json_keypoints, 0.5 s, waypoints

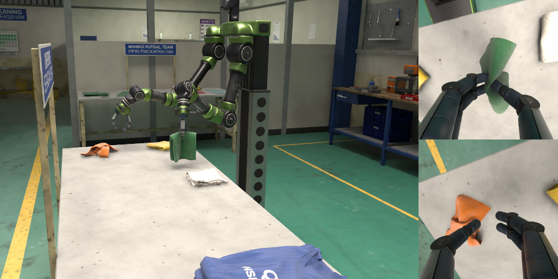R 733 -40 936, 14 0 -99, -97 17 -14, 26, tips 0 -22 145, 12 21 147, -12 21 147. L 466 394 980, 0 -10 -99, 26 96 -10, 2, tips 0 12 144, 12 -8 146, -12 -7 146. Base. Camera 999 2356 1441, -32 -92 -23, -95 32 1
{"right": {"points": [715.4, -39.8, 1054.4, 755.1, -43.5, 938.9, 710.4, -35.5, 932.4], "thumb": [0.0, -21.8, 145.3], "index": [11.5, 21.1, 146.6], "middle": [-11.5, 21.1, 146.8]}, "left": {"points": [466.5, 406.9, 1099.3, 469.2, 405.1, 978.8, 463.4, 383.7, 981.1], "thumb": [0.0, 11.9, 144.0], "index": [11.5, -8.3, 145.7], "middle": [-11.5, -6.7, 145.6]}, "base": [0.0, 0.0, 0.000]}

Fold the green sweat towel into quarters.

{"right": {"points": [716.4, -39.5, 1054.6, 755.0, -43.5, 938.7, 710.4, -35.5, 932.6], "thumb": [0.0, -22.3, 145.8], "index": [11.5, 20.8, 146.5], "middle": [-11.5, 21.5, 147.0]}, "left": {"points": [465.9, 406.6, 1098.5, 468.7, 403.6, 978.2, 463.5, 384.4, 980.2], "thumb": [0.0, -11.1, 131.7], "index": [11.5, 9.9, 136.8], "middle": [-11.5, 11.5, 136.3]}, "base": [0.0, 0.2, 0.000]}
